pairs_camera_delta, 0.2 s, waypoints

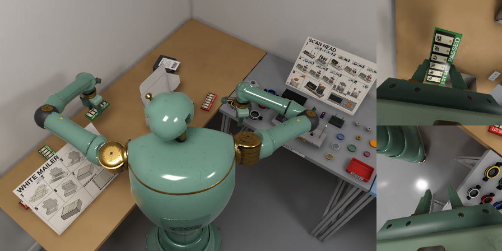R 248 -27 1582, 0 60 80, -8 -80 60, 40. L -466 -76 1623, -1 59 81, 84 45 -32, 51. Base. Camera 2301, 0 -59 -81

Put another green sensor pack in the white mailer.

R: position x=+0 y=+0 z=+0 rotation rx=+0.1 ry=-0.1 rz=+0.9 | L: position x=+96 y=+24 z=-28 rotation rx=-0.1 ry=-1.0 rz=-2.1 grip=-10 | base forward=+0 left=+0 turn_left=+0.0
